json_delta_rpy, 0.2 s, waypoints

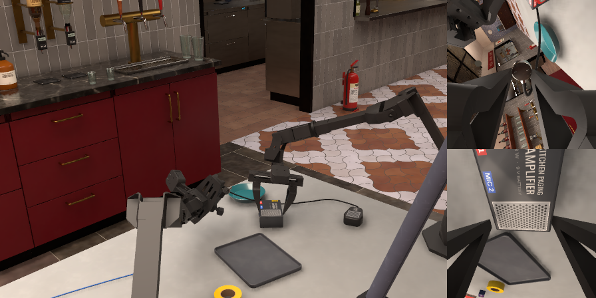R 457 -152 54, -8 24 -97, -62 -78 -14, 66. L 554 -55 109, 39 -91 -15, 43 32 -85, 20. Camera -472 681 724, 75 -55 -36, -60 -80 -4

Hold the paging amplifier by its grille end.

{"right": {"position": {"x": 3.2, "y": 1.8, "z": -0.7}, "rotation": {"roll": -1.2, "pitch": 0.7, "yaw": -0.7}}, "left": {"position": {"x": -0.2, "y": 0.0, "z": 0.0}, "rotation": {"roll": 0.0, "pitch": 0.0, "yaw": -0.1}, "grip": 0.16}}
